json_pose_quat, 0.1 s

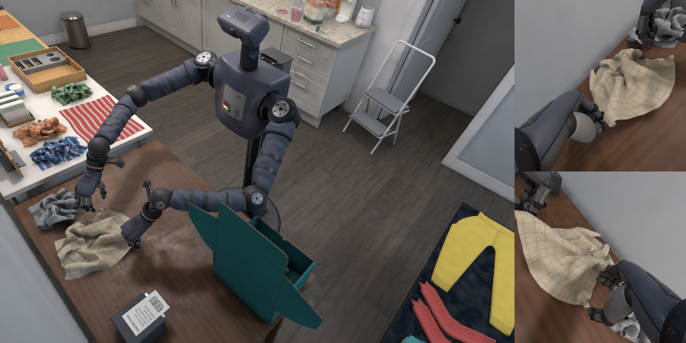R 698 -117 69, -1 3 -100, 91 41 0, 52, tips 14 13 124, 23 80 126, 3 80 126, -12 78 121, -28 81 109. L 671 112 65, -1 -5 -100, -97 25 0, 0, tips 15 -42 121, 21 -48 125, 5 -41 122, -12 -47 122, -28 -49 109. Base. Camera 868 768 1057, -55 -44 -71, -70 71 11
{"right": {"position": [0.698, -0.117, 0.069], "rotation": [0.013, -0.541, -0.841, -0.010], "gripper": 0.052, "thumb": [0.014, 0.013, 0.124], "index": [0.023, 0.080, 0.126], "middle": [0.003, 0.080, 0.126], "ring": [-0.012, 0.078, 0.121], "little": [-0.028, 0.081, 0.109]}, "left": {"position": [0.671, 0.112, 0.065], "rotation": [0.020, 0.611, -0.791, 0.017], "gripper": 0.000, "thumb": [0.015, -0.042, 0.121], "index": [0.021, -0.048, 0.125], "middle": [0.005, -0.041, 0.122], "ring": [-0.012, -0.047, 0.122], "little": [-0.028, -0.049, 0.109]}, "base": [0.000, 0.000, 0.000]}

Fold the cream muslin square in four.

{"right": {"position": [0.694, -0.115, 0.070], "rotation": [0.014, -0.537, -0.844, -0.009], "index": [0.022, 0.080, 0.126], "middle": [0.004, 0.080, 0.126], "ring": [-0.013, 0.080, 0.121]}, "left": {"position": [0.661, 0.122, 0.064], "rotation": [0.020, 0.628, -0.778, 0.017], "thumb": [0.021, -0.072, 0.103], "index": [0.018, -0.024, 0.112], "middle": [0.005, -0.035, 0.119], "ring": [-0.012, -0.048, 0.122], "little": [-0.027, -0.049, 0.109]}}
